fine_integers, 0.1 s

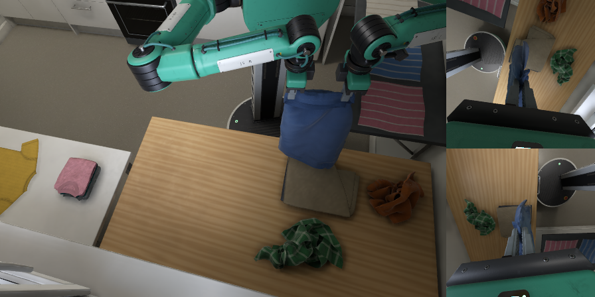R 462 -63 1291, 1 0 -100, -98 21 -1, 7. L 496 82 1294, 1 1 -100, 98 -20 0, 7. Base. Camera 949 -250 1984, -44 -4 -90, 10 99 -9
46172,-6283,129146,-19710,24368,-52,727,49595,8180,129365,-24314,-19840,-152,730,0,0,0

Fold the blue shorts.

46158,-6289,129176,-19707,24367,-55,474,49586,8183,129421,-24312,-19839,-160,407,4,7,1
